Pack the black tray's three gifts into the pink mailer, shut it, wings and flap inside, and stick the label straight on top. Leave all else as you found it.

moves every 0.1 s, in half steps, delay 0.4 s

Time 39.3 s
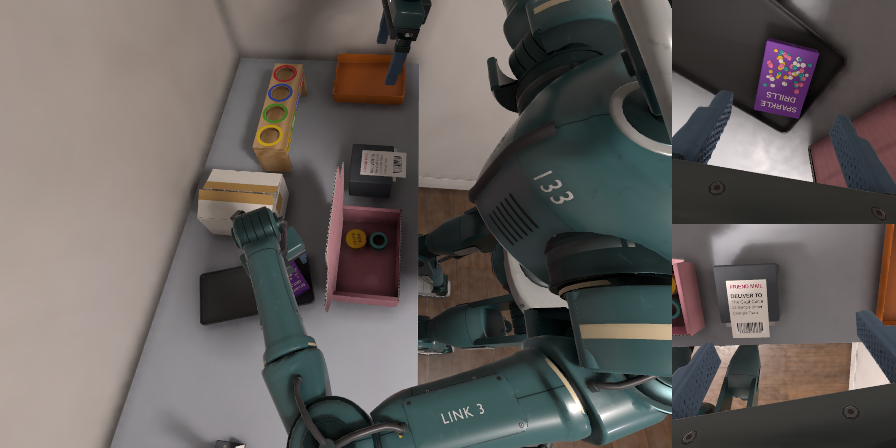C565 R519612385483598498492500600110e574585439 L463666294500600500585500553079e494595227

L500574500500500500466
L500538502
L500514500
hold
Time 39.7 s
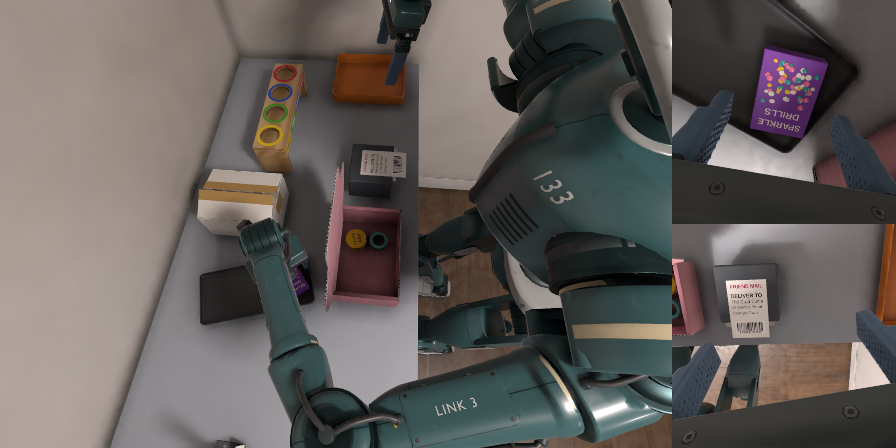C565 R519612385483599498492500600110e574585439 L462679294500600500585500553079e494600229

hold
hold
hold
hold
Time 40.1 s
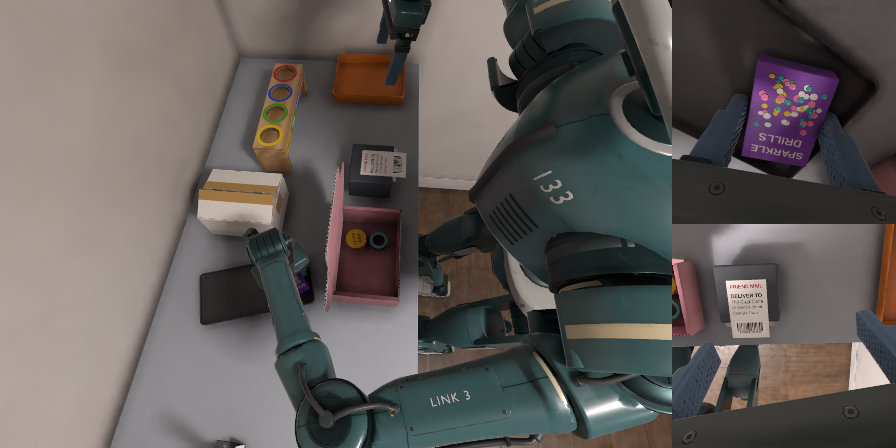C565 R519612385483599498492500600110e574585439 L462686294500600500585500553055e494605231

L500472500
L500440500
L500406500500498500500
L500386500500494500500
L498374502500492500500
L498372500500490500500
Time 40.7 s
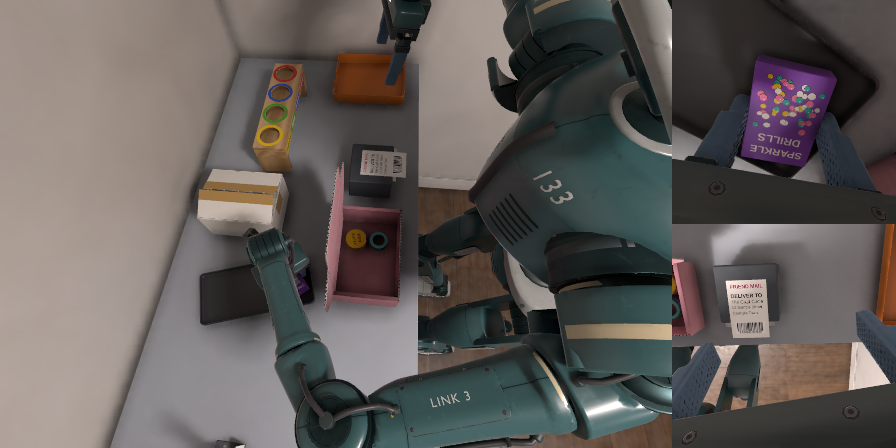C565 R518612385483599498493500600110e574585439 L462684294500600500585500553054e494604230

L498372500500490500500
L498372500500490500500
L500376502500490500500e504438504
L504378502500490500500e507436505
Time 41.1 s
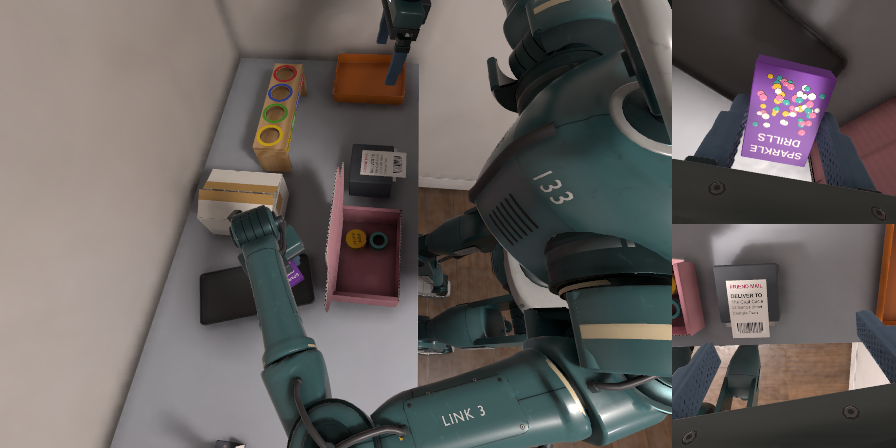C565 R519612385483599498492500600110e574585439 L462661294499600500583501556054e494593227

L518392502500488500500e508444503
L536414500500482500500e512456495
L560440500500468502500e514462484
L580460500502454502500
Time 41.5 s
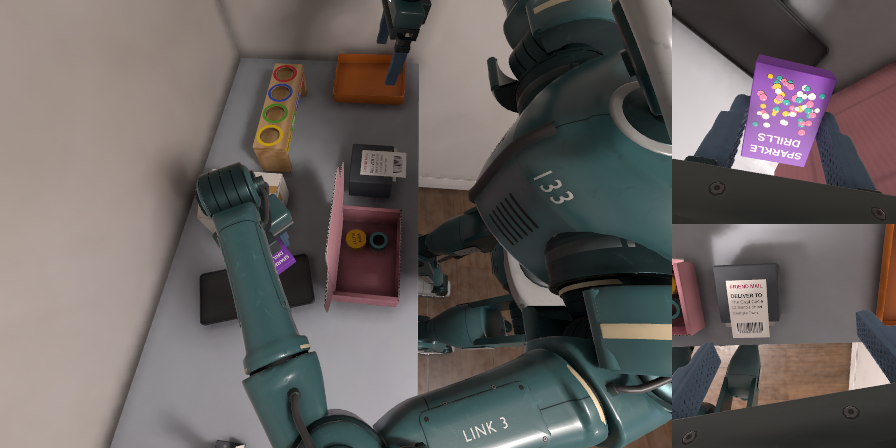C565 R519612385483599498493500600110e574585439 L462634294499600500578501562054e495580226

L600480499502446502500
L613496500502446502500
L617506500502444502500
L608516499502446502500e513476491
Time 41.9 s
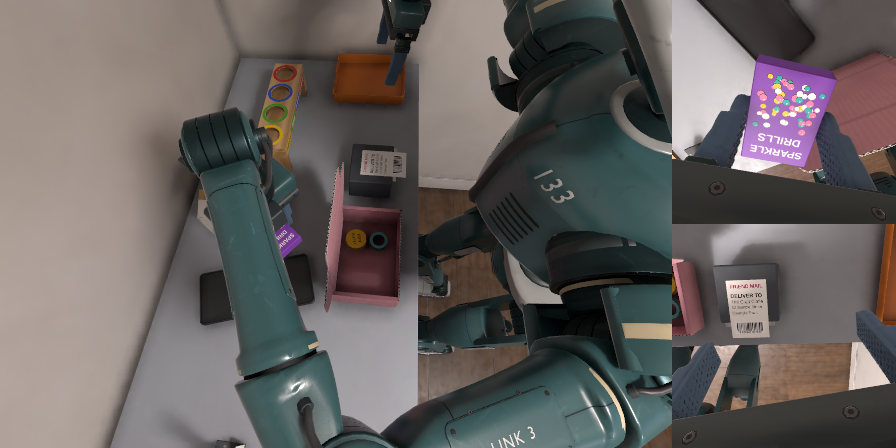C565 R519612385483599498492500600110e574585439 L469614295498600501568501574054e497570225

L585540501502460500500e506486497
L559566502502474500500e494510505
L528594503502486498500e485536508
L508614503
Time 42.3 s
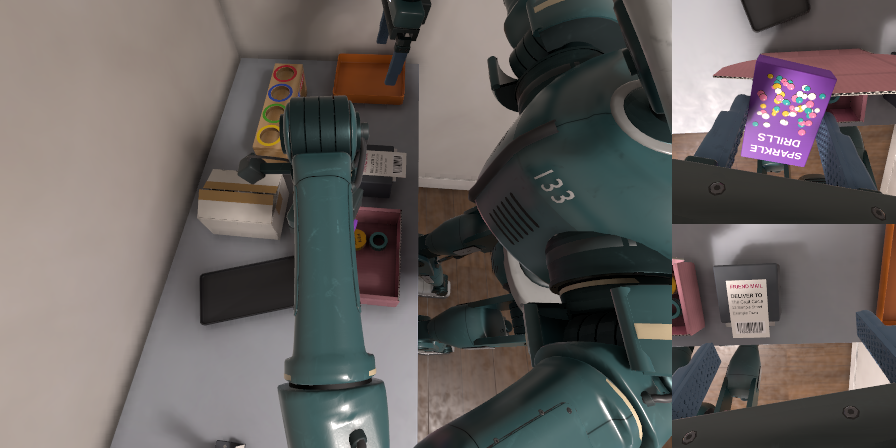C565 R519612385483599498492500600110e574585439 L492612295495600501533501594054e500565220

L498624504
L496628504
L496626504
L494626503
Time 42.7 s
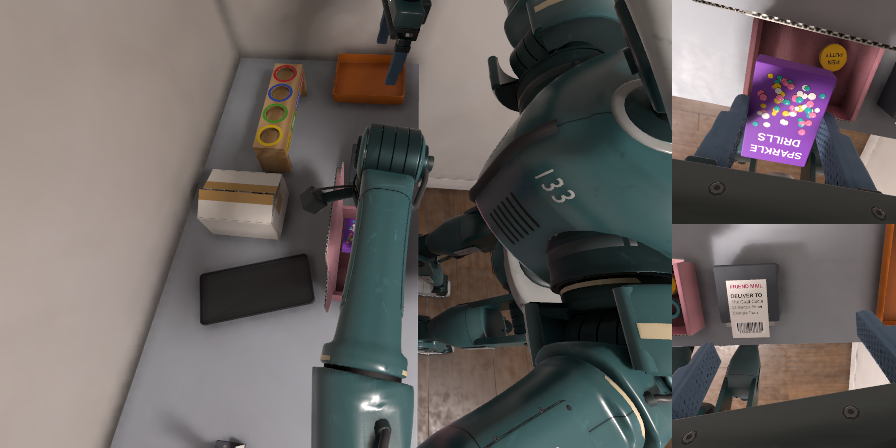C565 R519612385483598498492500600110e574585439 L506625295495600500512500599054e500566220

L494626503e490566517
L494620503
L496600502
L498574502
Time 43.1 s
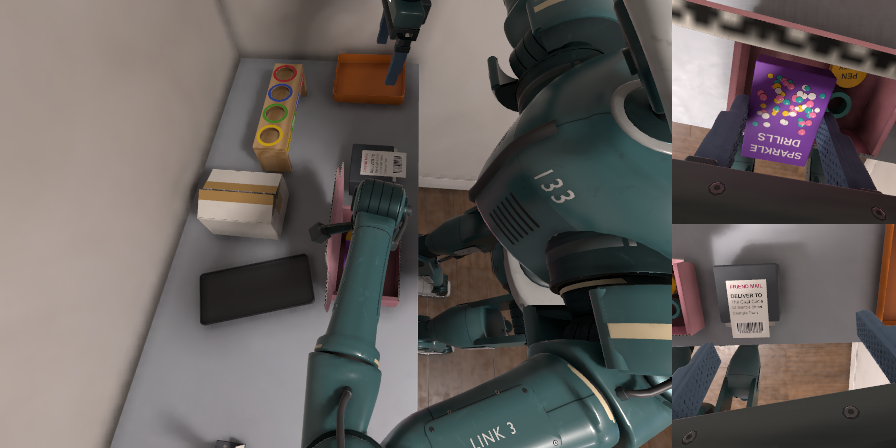C565 R519612385483599498493500600110e574585439 L505653296495600500512500599054e495581223

L500548500
L500530500500500500513
L500514500
hold
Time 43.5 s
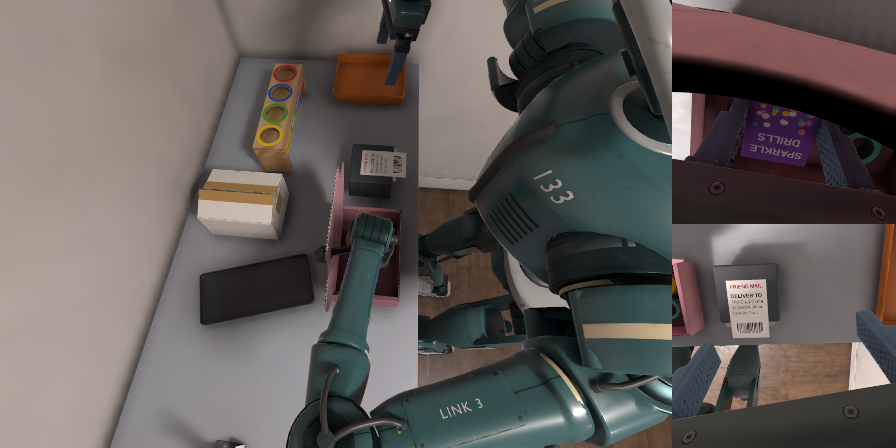C565 R519612385483599498493500600110e574585439 L504678296495600500512500599054e494595227

L500500500
L500496500
L500478500
L500454500
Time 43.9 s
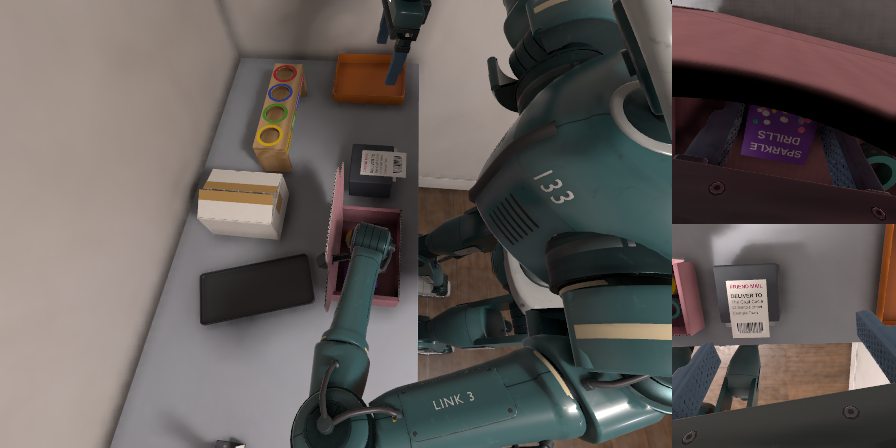C565 R519612385483598498492500600110e574585439 L504686296495600500512500599066e494600228

L500426496
L501404494
L503396490
L504396485500500500500e511436473
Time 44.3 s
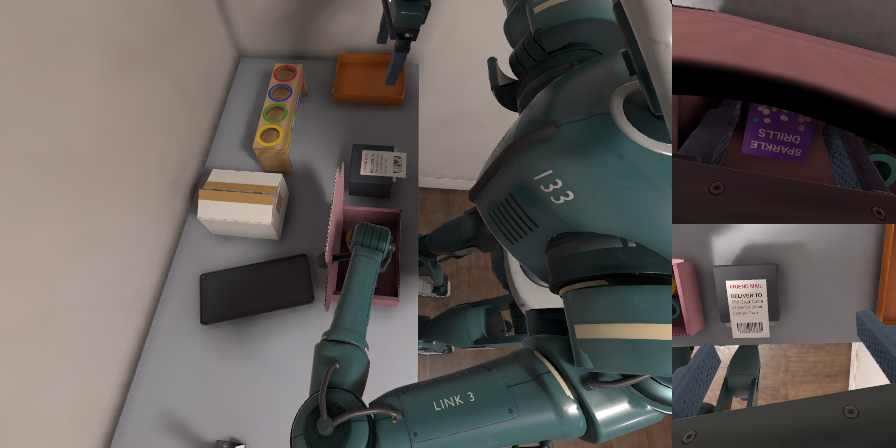C565 R519612385483599498492500600110e574585439 L505684296495600500512500599067e494599228

L504396483e515432472
L504396483
L504396483
L504402483
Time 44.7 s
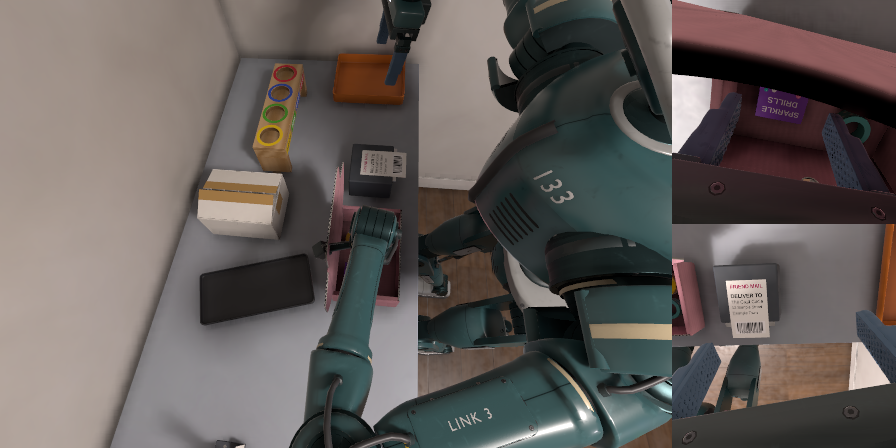C565 R519612385483599498492500600110e574585439 L505665295495600501512500599067e495588223

L503420486
L501442492498500500500
L502470496
L500490500
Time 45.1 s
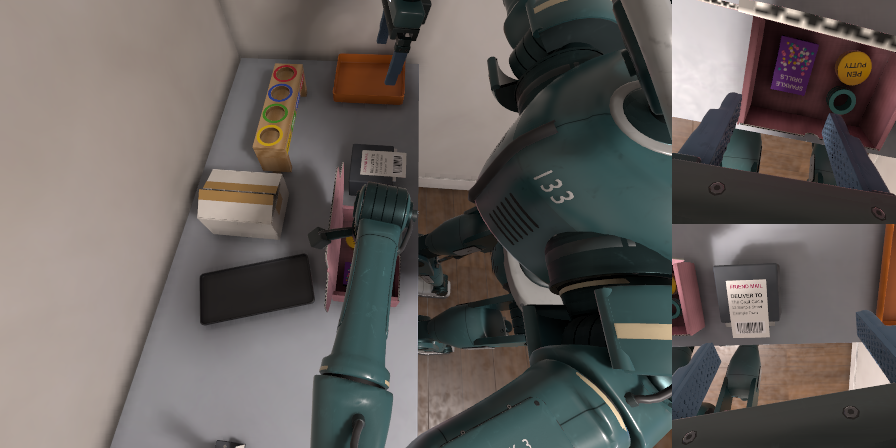C565 R519612385483598498493500600110e574585439 L506642291495600501512500599067e499575217

hold
hold
hold
hold
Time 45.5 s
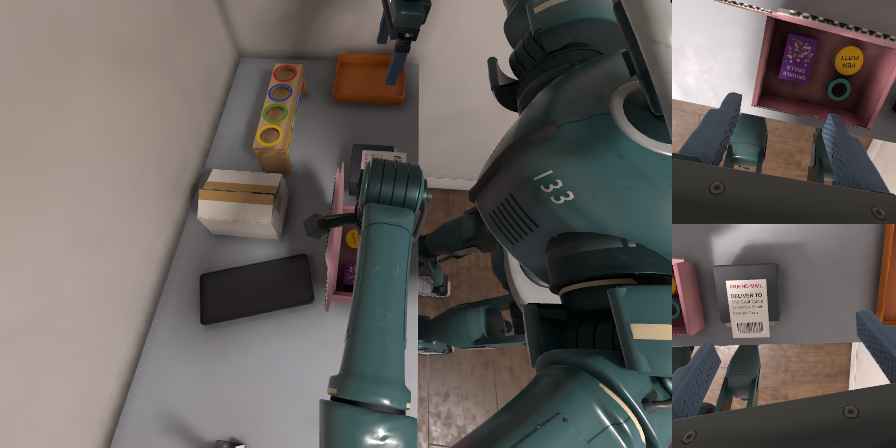C565 R519612385483599498492500600110e574585439 L506629289495600501512500599067e502569214

B497500500
B488499500
B475497499
B461495499
B450494499
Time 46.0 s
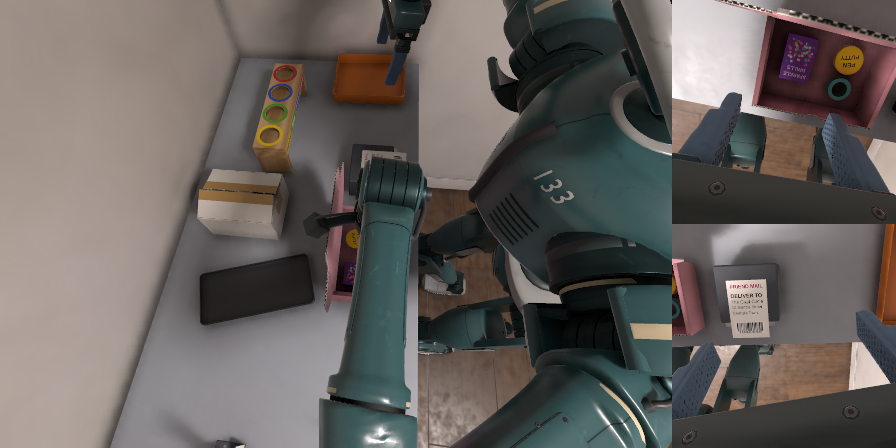C565 R519612385483599498492500600110e574585439 L506629289495600500512500599067e502569215

L504498500 B443493499
B440493499
B438493499
B440493498
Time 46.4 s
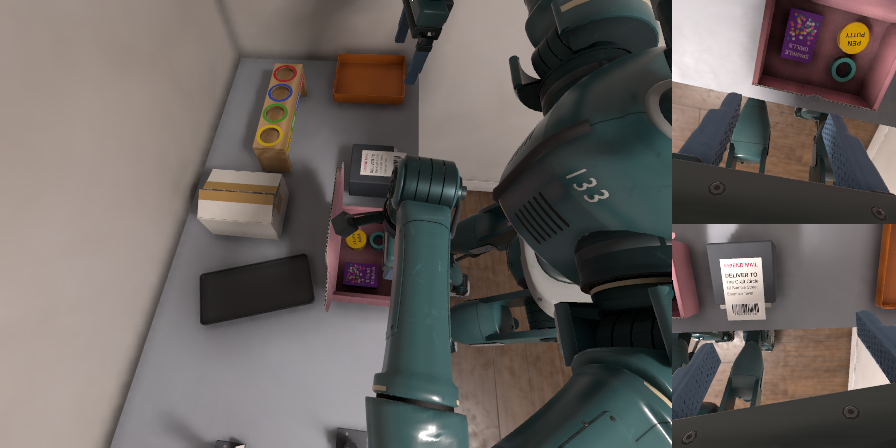C565 R531612386483599498493500600110e584585439 L518629290495600500512500599067e511569215

B445493498
B453494499
B464496500
B477497500
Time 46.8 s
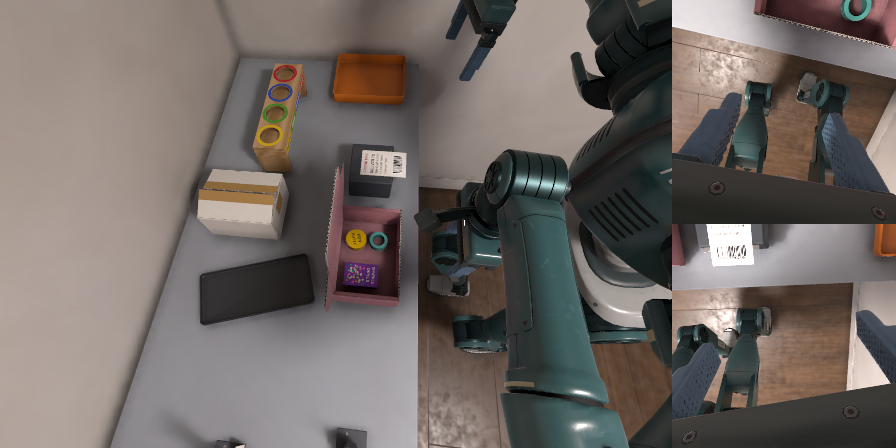C565 R558612386483599499493500600110e610585439 L545629290495600500512500599067e536569215

B490499500
hold
hold
hold
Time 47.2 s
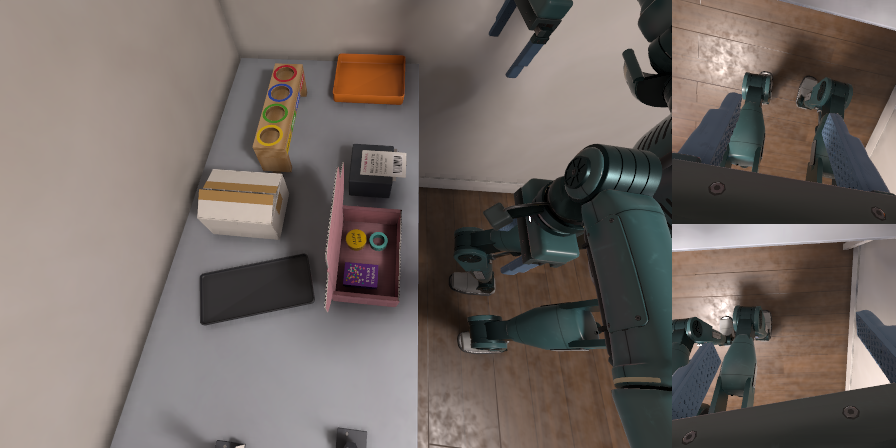C565 R577612387482598499493500600110e632585440 L564629291494600500512500599067e557569216

hold
hold
hold
hold
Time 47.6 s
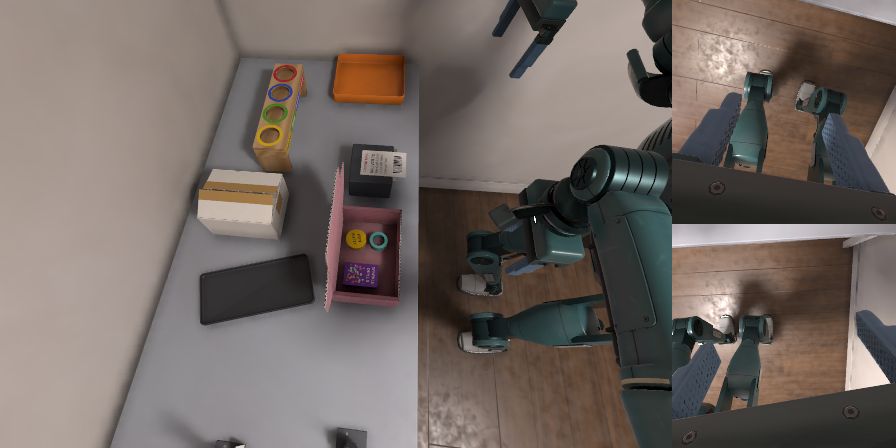C565 R578612387483599499493500600110e634585440 L564629291495600500512500599067e560569216

R500506500e500506500 L500506500e500506500
R500518500e500518500 L500518500e500518500
R500532500e500532500 L500532500e500532500
R500544500e502542500 L500544500e500542500
R500552500e504546500 L500552500e498548500
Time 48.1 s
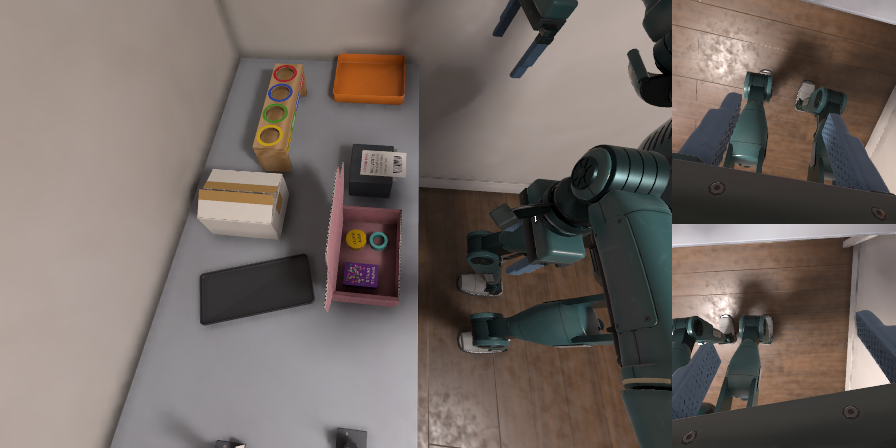C565 R578612387483598499493500600110e634585440 L565629291495600500512500599067e560569216

R500550500e504544500 L500550500e498548500
R500544500e502542500 L500544500e500544500
R500544500e500544500 L500544500e500544500
R500544500e500544500 L500542500e500542500
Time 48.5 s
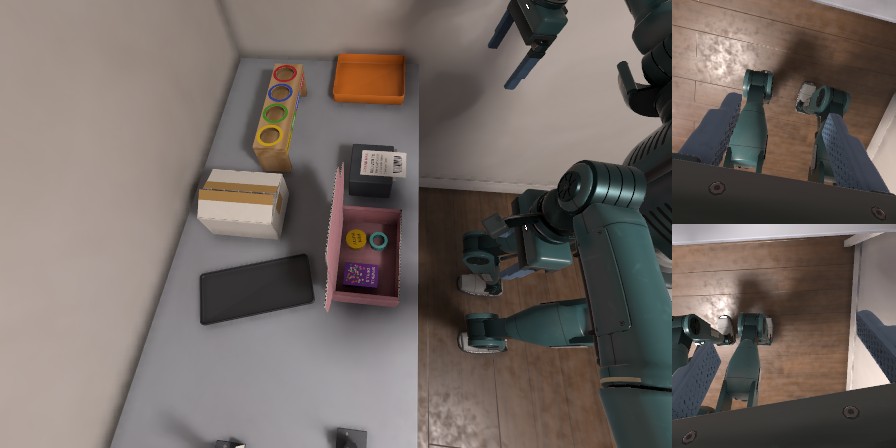C565 R578620387483599499493500600110e634591440 L565637291495600500512500599067e560575216

R500542500e500542500 L500542500e500542500
R500542500e500542500 L500542500e500542500
R500540500e500542500 L500540500e500540500
R500538500e500542500 L500540500e500540500
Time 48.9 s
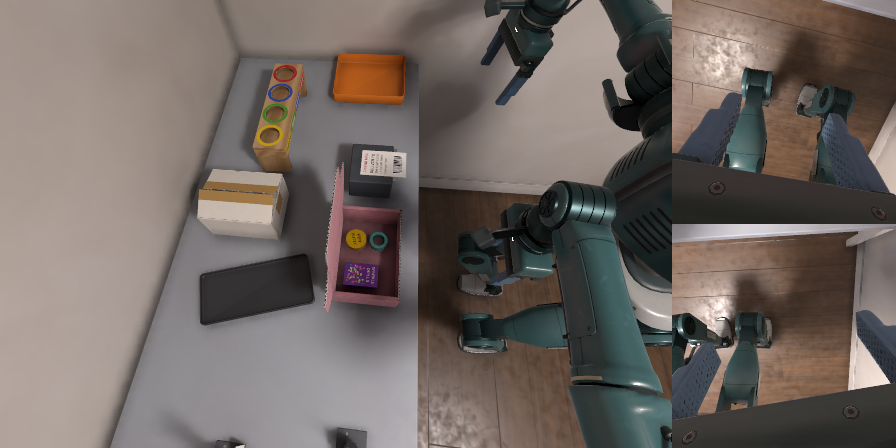C565 R578630387483599499493500600110e635601440 L565647291495600500512500599067e560585216

R500538500e500540500 L500538500e500540500
R500538500e500540500 L500538500e500540500
R500534500e498538500 L500532500e502536500
R500522500e496530500 L500520500e502526500
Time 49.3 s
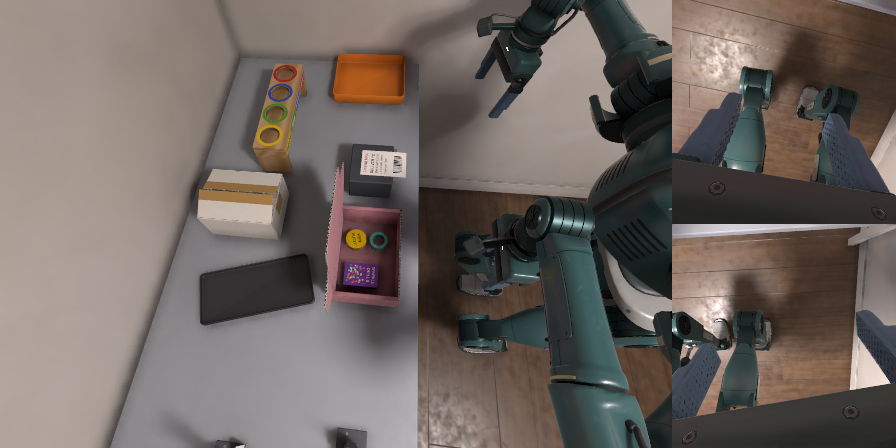C565 R578639387483598499493500600110e635610440 L565656291495600500512500599067e559594216

L500508500
hold
R500500500
hold
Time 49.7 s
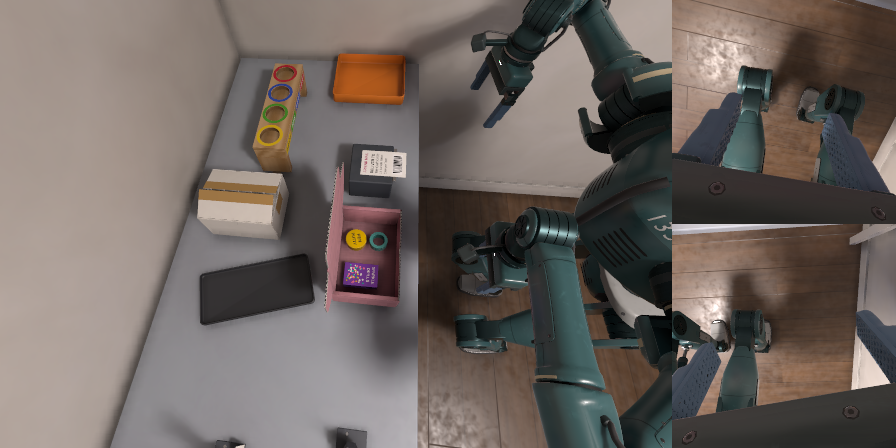C565 R578647387483599499493500600110e635618440 L565664291495600500512500599067e560602216

hold
R485498492496510496460 L483492492502490498470
R466496482491522491460 L464480482505476493500
R446494468486534487460 L440468471507464491500
R433490461484544484460 L425460464509454489500
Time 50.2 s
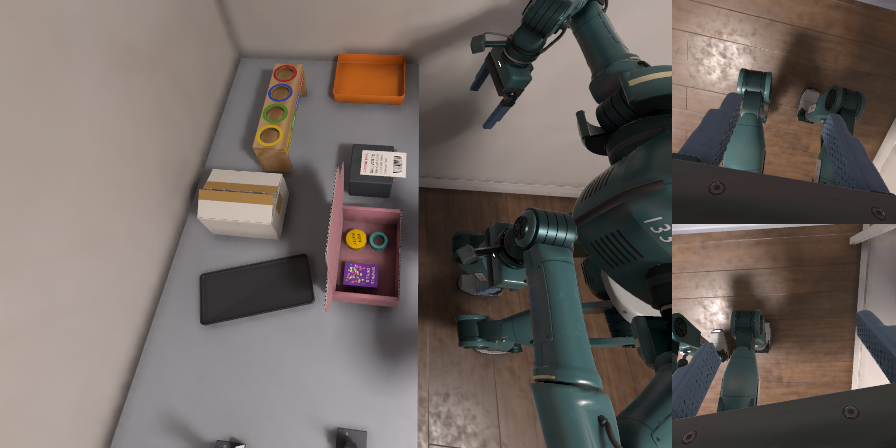C565 R578647387483599499493500600110e634620440 L565664291495600500512500599067e560604216

R425488458482548482460 L417456461511448487500
R425488456482548482460 L417456461511448487500
R425488456480548484466e430486470 L417456463509450487500e516492482
R423488456480550484500e436486467 L417454463509448487500
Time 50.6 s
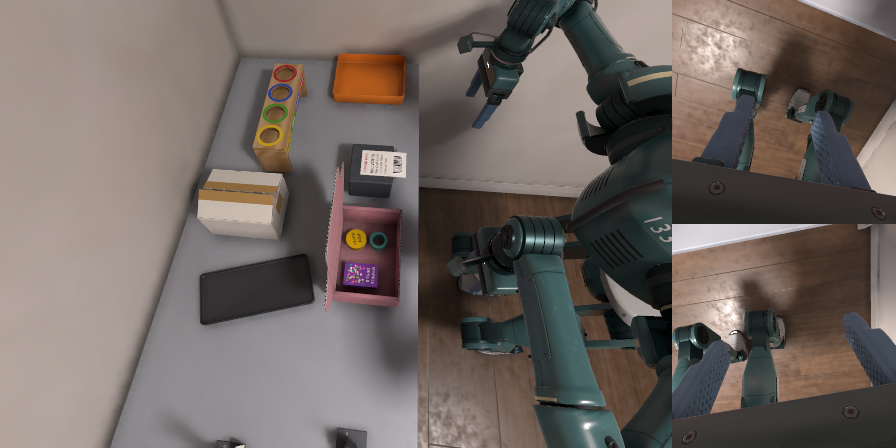C565 R572646383488599495508506599088e625619438 L558660287498600503497497600044e562605210

R425488458480548484500e440486465 L419454463511448489500
R423488456480548482500e441490462 L417454461511448489500
R423486456482548484500e443494460 L417458461509450487500
R421486457482550484500e447496460 L416458465509450487500
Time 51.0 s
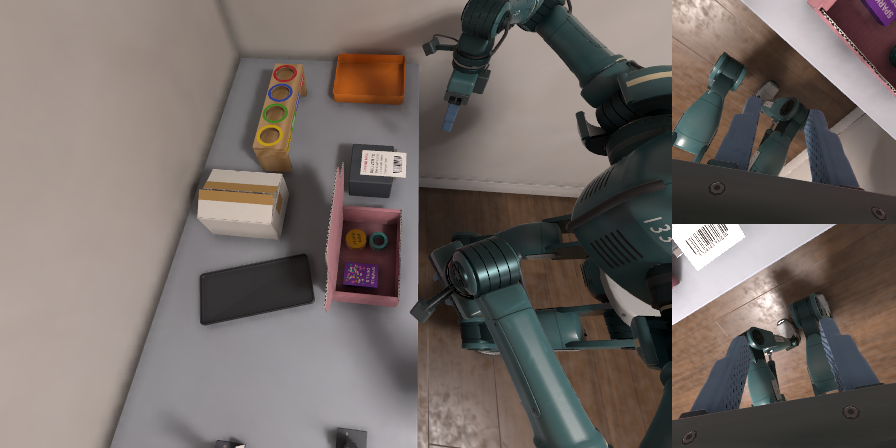C565 R555643373498599484544515588052e606616432 L540650279506599511459492591037e567605204

R421486457480550484500e449496458 L412462472511448487500
R421488459480548484500e457496459 L407470480511448489500
R418492465482546484500 L399488495509450489500
R416494471482546484500 L395502512509454489500
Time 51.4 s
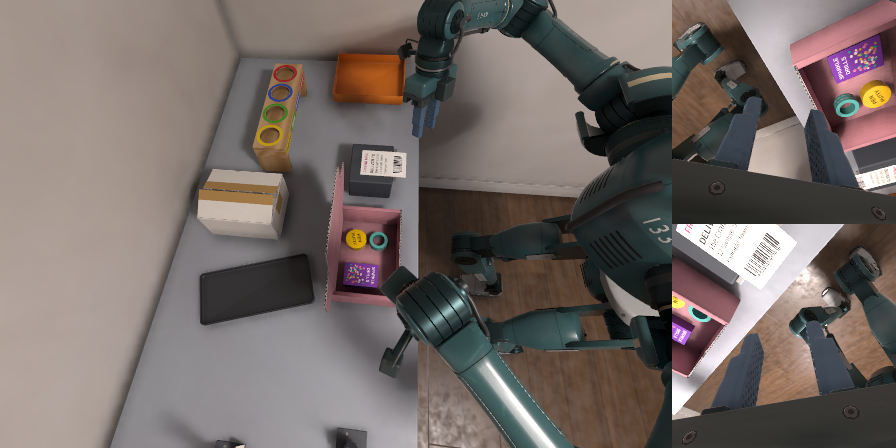C565 R539640364503595470575518564036e593614424 L522640270509597521427492568037e567603205

R407502482482546486500 L408510519507460489500
R398508491482548486500 L428512518505468493500
R411510496485540488500 L457508513502482498500
R432508500487530491500 L483504506500494500500
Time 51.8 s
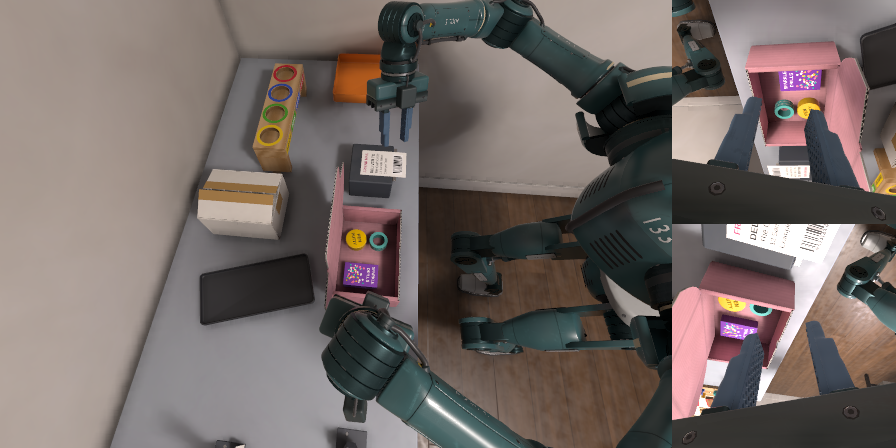C565 R522638355503590456594513531036e583613414 L502634265508594532406496535037e562602214

R460502503493518495500
hold
R498500500
hold
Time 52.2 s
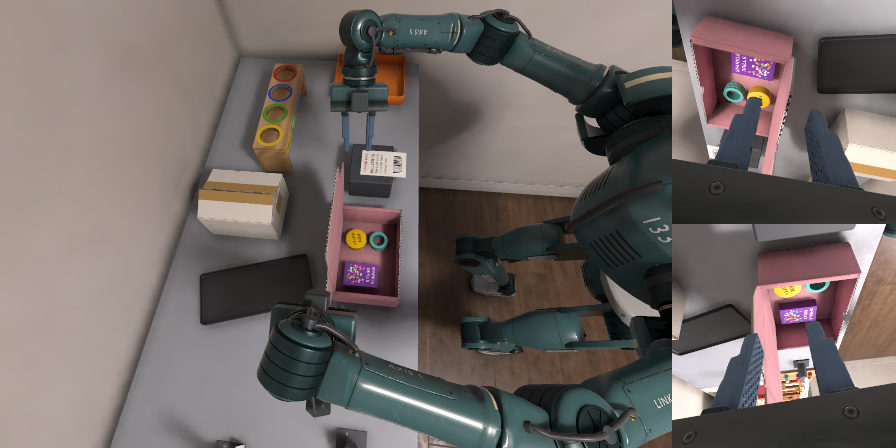C565 R502639352497584445600502497036e573614401 L486636268505593537401501512037e554603232

hold
hold
R494528481 L499536510
R488554461 L500570520500498500500
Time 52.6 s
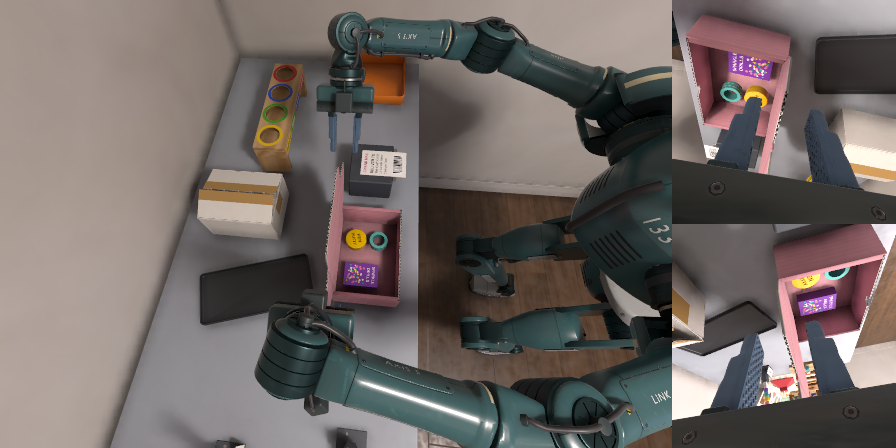C565 R497639352495582443599499489036e571614397 L486636269505593537401500512037e554603232

R489562457 L501576524
R494548464 L502556522
R498526482 L504528514
R499510494 L500510504
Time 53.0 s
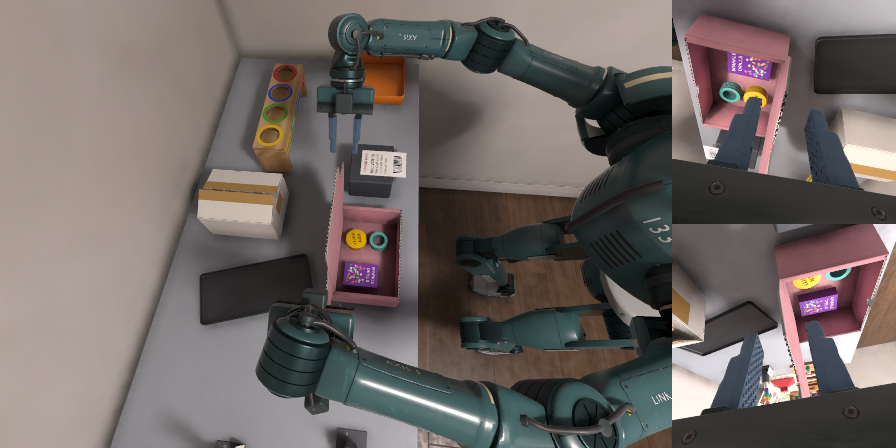C565 R496641351494582443599500489036e571615397 L486638269504593537401500512037e554605231

hold
R500500500500500500464 L500500500500500500464
R500500500
L500500500
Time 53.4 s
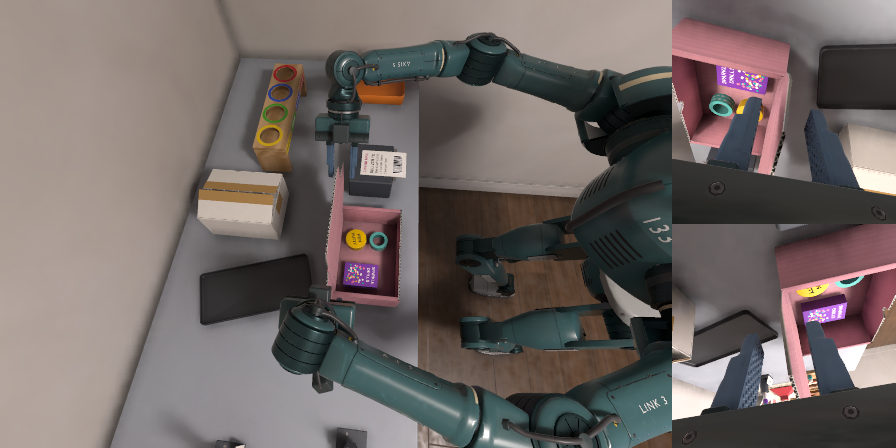C565 R495651343494582443599499490036e569620395 L486651274504593537401500511037e554610228

hold
hold
hold
hold
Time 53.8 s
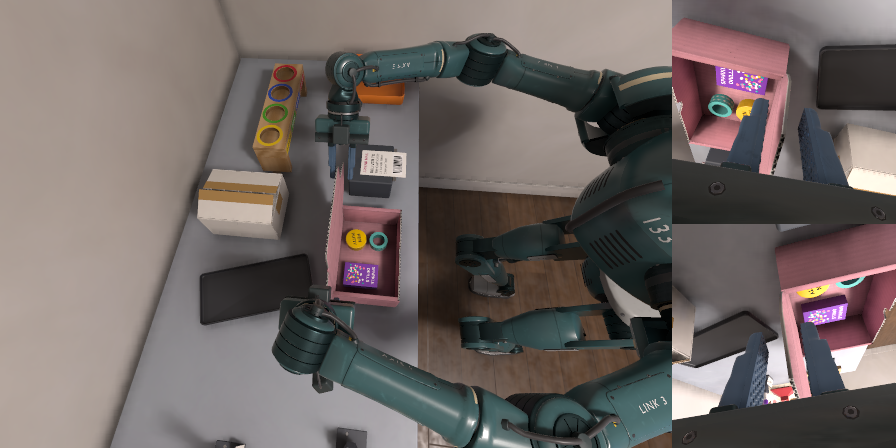C565 R495651343494582443599499490024e569620394 L486651274504593537401500511022e554610228

hold
R504500500500510502500 L504500500500490500500
R508500499500522502500 L508498499500480500500
R512500497500536502500 L514498500500466500500
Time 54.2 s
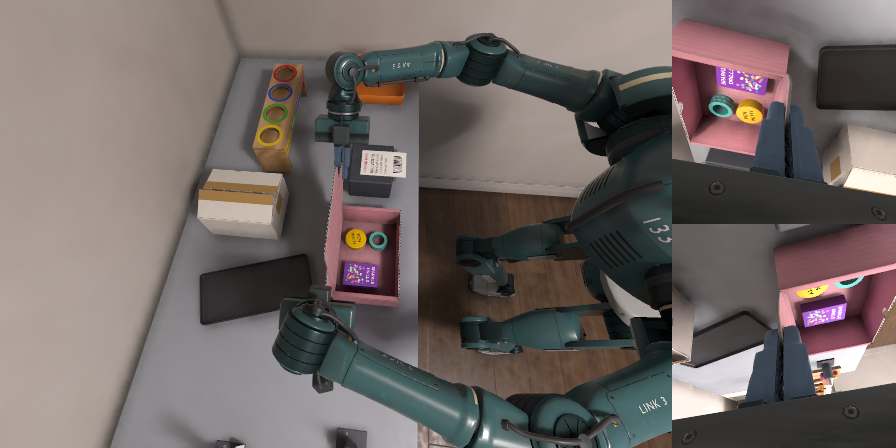C565 R495651343495582443599499490002e569620395 L486651274504593537401500511003e554610228

R514500496500546500500 L516498502500454498500
R517498492500552500500 L521500504500448498500
R519498490500554502500e533476541 L519500504500444500500e523480457
R519498486500556502500 L519500506500442498500e524476467
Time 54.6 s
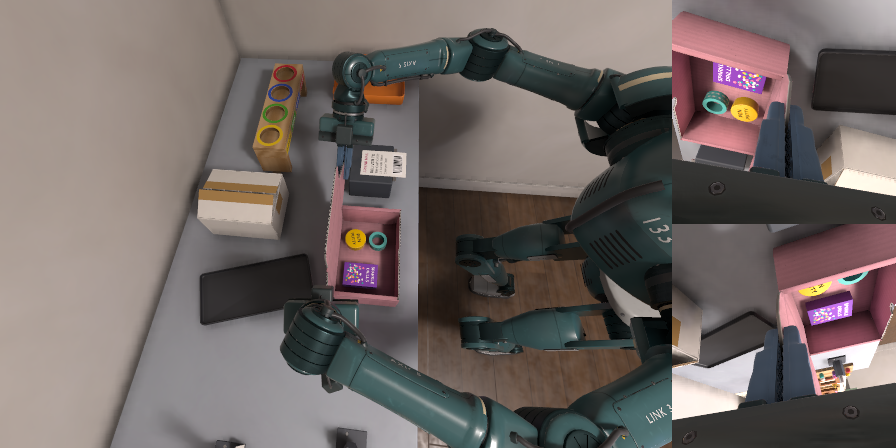C565 R496651343488582444598500478002e571620399 L487651274500593537400500501002e555610224

R517498486500556500500 L519498508500444498500e518476480
R512500485500556500500 L517500512500444498500e515476488
R512498483500556500500 L517500512500444498500
R514500480500556502500 L518500514500442500500
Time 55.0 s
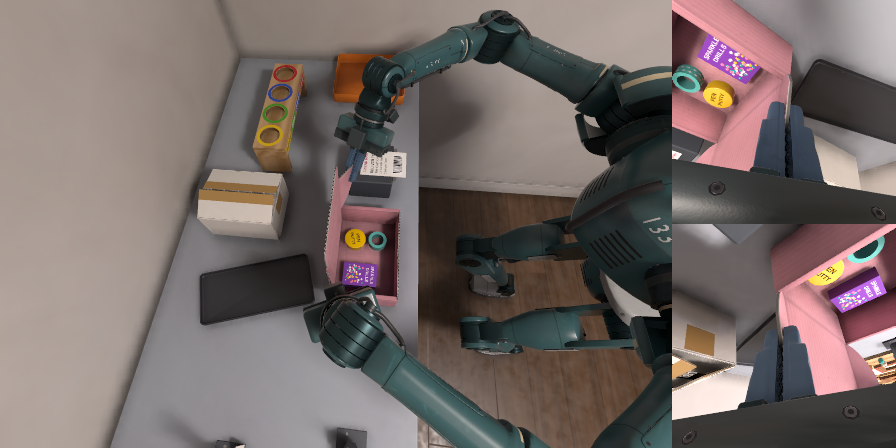C565 R500651341467582453582500443002e578618409 L491651274485592535407499462002e560607213

R512500481500556504500 L516502516500442502500
R510500479499556506500 L514502517502444502500
R508500479499556506500 L514502517502444502500
R506502479499554508500 L514504517504446504500
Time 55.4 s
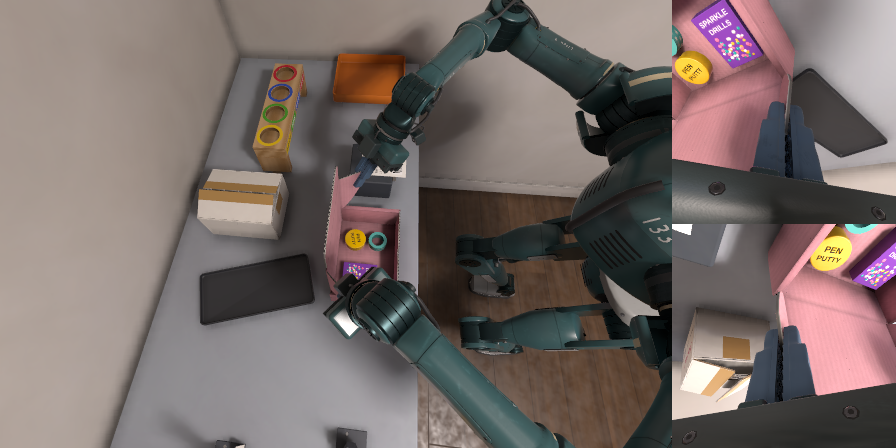C565 R503651338451582470552500415002e580612411 L495651277472592526431499428002e564602210

R506504479499552510500 L514506519505448506500
R508506481498544514500 L514506515505456511500
R510508485498534518500 L515508510506466517500
R515514490501522528500e490496479 L519514506507478527500e510484497
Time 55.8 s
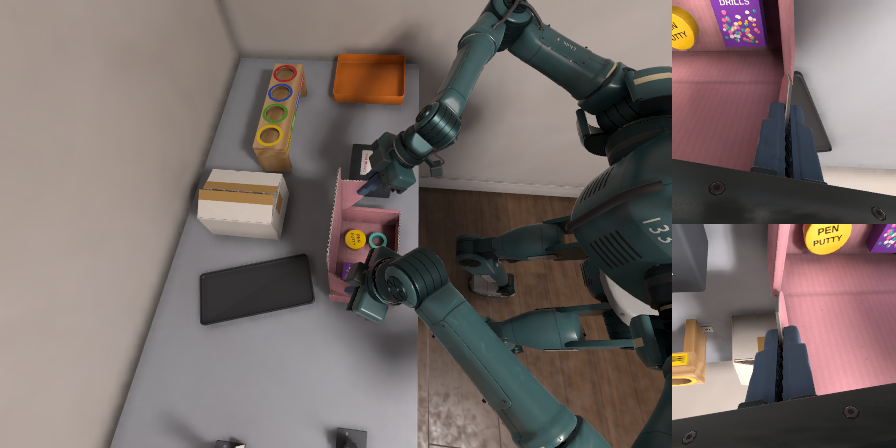C565 R505652334440580492513501401002e577606404 L498651280461591513466499406002e565597212

R522520496502510538500 L522520499508488535500
R524524497505502544500 L526524495507498543500
R522526499507498543500 L526528495505502544500
R518528500507498542500 L522528496505502542500
